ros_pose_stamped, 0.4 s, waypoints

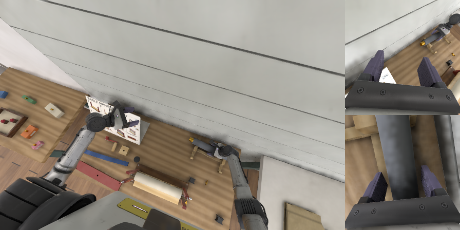R 404 -224 37, 4 46 -89, 99 -11 -1, 70. L 357 292 392, 60 -60 -52, -71 -71 0, 70. Base. Camera 213 19 1002, 34 13 -93, 35 -94 0
right_pose: {position: {x: 0.4037, y: -0.2238, z: 0.0370}, orientation: {x: -0.723, y: -0.649, z: -0.175, w: 0.160}}
right_gripper: {position: 0.0696}
left_pose: {position: {x: 0.3574, y: 0.2920, z: 0.3918}, orientation: {x: 0.806, y: -0.334, z: 0.450, w: 0.189}}
left_gripper: {position: 0.0697}
base: {forward: 0.0000, left: 0.0000, turn_left: 0.000}

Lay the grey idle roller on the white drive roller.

right_pose: {position: {x: 0.4037, y: -0.2246, z: 0.0333}, orientation: {x: -0.724, y: -0.649, z: -0.174, w: 0.159}}
right_gripper: {position: 0.0296}
left_pose: {position: {x: 0.3572, y: 0.2918, z: 0.3917}, orientation: {x: 0.806, y: -0.334, z: 0.450, w: 0.189}}
base: {forward: 0.0000, left: -0.0001, turn_left: 0.000}
